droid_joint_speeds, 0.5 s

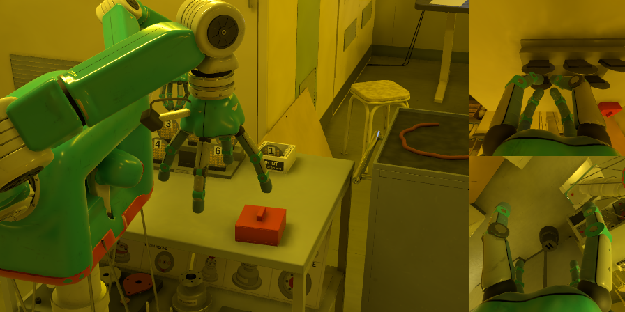R joints 123 73 -86 86 -57 111 132, 417 -311 1355, 0 0 -100, -1 100 0, 126, tips 0 -73 123, 72 0 123, 0 72 123, -72 0 123. L joints 73 138 -129 73 -43 73 -30, -32 739 1033, 1 -24 -97, 73 66 -16, 19, tips 0 16 123, 16 0 123, 0 -16 123, -16 0 123. Torso joints 531. Base. Camera 664 -1104 1777, -24 87 -42, 97 26 -1

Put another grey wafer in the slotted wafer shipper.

[0.00, 0.00, 0.00, 0.00, 0.00, 0.00, 0.00, 0.00, 0.000, 0.000, 0.000, 0.000, 0.000, 0.000, 0.000, 0.000, 0.000, 0.000, 0.000, 0.000, 0.04, 0.01, -0.12, -0.05, 0.03, -0.03, -0.09, 0.85, 0.000, 0.000, 0.000, 0.000, 0.000, 0.000, 0.000, 0.000, 0.000, 0.000, 0.000, 0.000, 0.000, 0.000, 0.000, 0.000]
